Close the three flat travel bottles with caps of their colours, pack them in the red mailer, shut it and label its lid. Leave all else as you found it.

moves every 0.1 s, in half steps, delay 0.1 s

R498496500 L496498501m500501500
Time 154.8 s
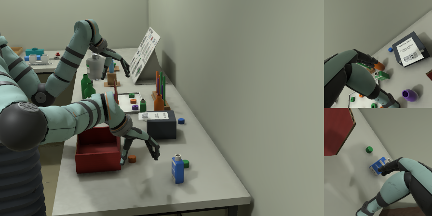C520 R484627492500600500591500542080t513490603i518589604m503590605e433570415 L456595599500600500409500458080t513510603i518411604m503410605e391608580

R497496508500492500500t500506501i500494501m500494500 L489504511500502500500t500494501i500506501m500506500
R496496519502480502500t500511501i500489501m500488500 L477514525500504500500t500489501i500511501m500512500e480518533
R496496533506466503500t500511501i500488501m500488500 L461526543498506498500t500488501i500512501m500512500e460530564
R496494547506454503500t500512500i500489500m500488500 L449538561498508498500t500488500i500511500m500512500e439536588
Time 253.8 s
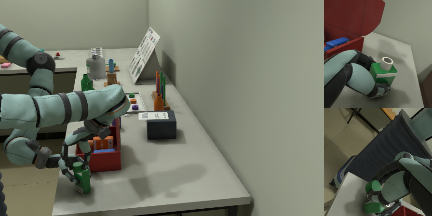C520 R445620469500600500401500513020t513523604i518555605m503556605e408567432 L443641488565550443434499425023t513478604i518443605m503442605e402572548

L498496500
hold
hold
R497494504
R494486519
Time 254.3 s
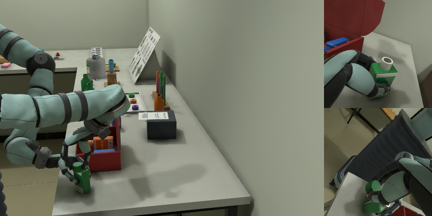C520 R445620469500600500401500513020t513523604i518555605m503556605e408566432 L443641488565550443434499425023t513478604i518443605m503442605e402572548

R493478537
R489468556
R486462566
R488474560
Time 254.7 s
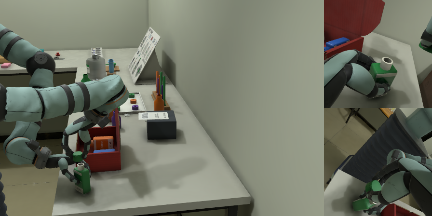C520 R443614480500600500401500513020t513523604i518555605m503556605e410563437 L443641488565550443434499425023t513478604i518443605m503442605e402572548

R490494548m501497499
R494514529
R497530510
R496534502
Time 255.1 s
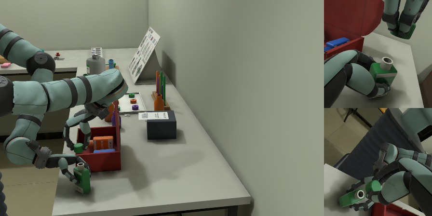C520 R442617487500600500401500513020t513523604i518555605m504556605e410565444 L443641488565550443434499425023t513478604i518443605m503442605e402572548

R496528501
R498514498
hold
hold
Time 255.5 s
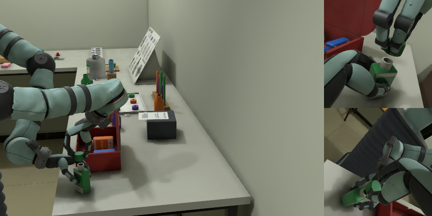C520 R442621487500600500401500513020t513523604i518555605m504556605e409567445 L443641488565550443434499425023t513478604i518443605m503442605e402572548

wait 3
R496498502 L498498502
hold
L498496502
R498496500
hold
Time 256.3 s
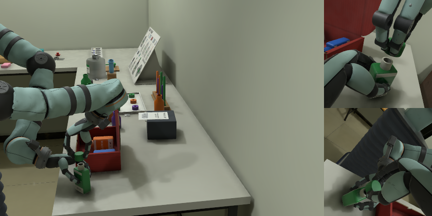C520 R442621487500600500401500513020t513523604i518555605m504556605e409567446 L443641488565550443434499425023t513478604i518443605m503442605e402572549

R498498500
R498506502500500498500
R499514504
R498514502
R498510502500500498500
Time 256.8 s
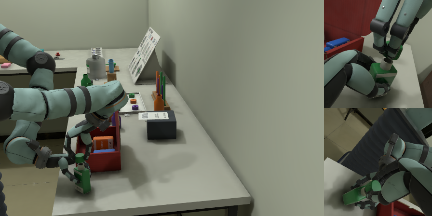C520 R443624488500600500401500513020t513523604i518555605m504556605e408568447 L443641488565550443434499425023t513478604i518443605m503442605e402572549

R498508500
R498506500
R496508501
R496510499500504498500
